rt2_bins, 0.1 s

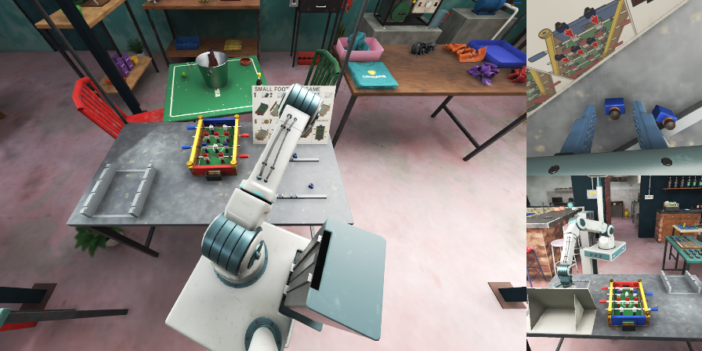R 105 -620 33, 0 0 -100, -99 14 0, 39. Base. Head -67 56. Camera -49 83 811, 22 -51 -83, -92 -39 0

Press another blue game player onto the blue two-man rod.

0 128 128 125 128 128 128 164 128 128 128 128 128
